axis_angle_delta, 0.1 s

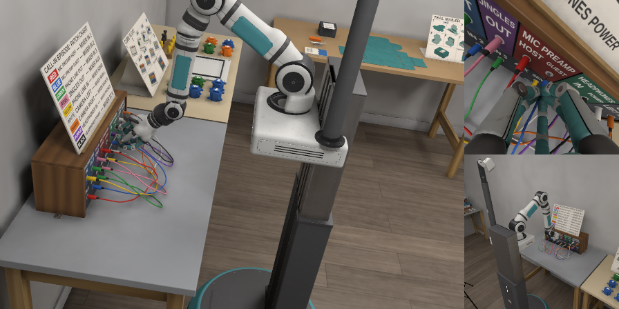R 617 -40 146, 73 0 -69, -21 -95 -23, 6, tips 0 -10 145, 10 -3 145, 5 8 144, -6 11 145, -11 -6 145. Camera 221 1493 1169, 0 -84 -55, -99 -8 13

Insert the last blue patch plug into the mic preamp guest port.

position: 0.4 0.0 0.0; gripper: 0.1; thumb: 0.0 1.2 -0.8; index: -1.8 0.6 -1.2; middle: -1.0 -1.5 -1.1; ring: 1.0 -1.8 -1.3; little: 1.8 0.9 -1.2
